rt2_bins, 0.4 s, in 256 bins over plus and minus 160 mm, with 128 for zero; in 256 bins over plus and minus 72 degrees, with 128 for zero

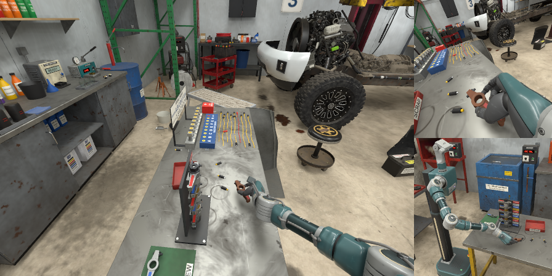R 721 -167 853, 54 55 -64, 72 -70 1, 17, tips 13 24 124, 15 68 125, 6 43 68, -10 40 60, -21 39 54. Base. Camera 145 -4 1509, 84 0 -55, 0 -100 0

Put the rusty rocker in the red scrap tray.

0 79 114 176 128 128 129 251 128 128 128 128 128 128 128 128 126 128 129 127 127 129 126 128 128 128
